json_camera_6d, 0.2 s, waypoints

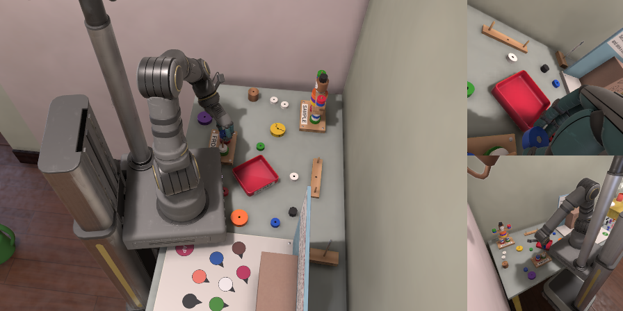R -29 -70 1354, 1 57 82, 61 65 -46, 22, tips 12 20 105, 18 54 106, 3 55 105. Base. Camera 1961, -1 -56 -83
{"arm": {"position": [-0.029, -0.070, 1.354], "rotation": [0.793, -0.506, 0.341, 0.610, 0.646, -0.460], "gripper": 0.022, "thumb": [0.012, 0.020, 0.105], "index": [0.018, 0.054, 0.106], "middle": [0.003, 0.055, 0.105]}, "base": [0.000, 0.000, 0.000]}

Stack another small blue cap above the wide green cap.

{"arm": {"position": [-0.035, -0.072, 1.360], "rotation": [0.793, -0.504, 0.343, 0.609, 0.649, -0.456], "gripper": 0.007, "thumb": [0.013, 0.028, 0.103], "index": [0.018, 0.048, 0.105], "middle": [0.003, 0.054, 0.105]}, "base": [0.000, 0.000, 0.000]}
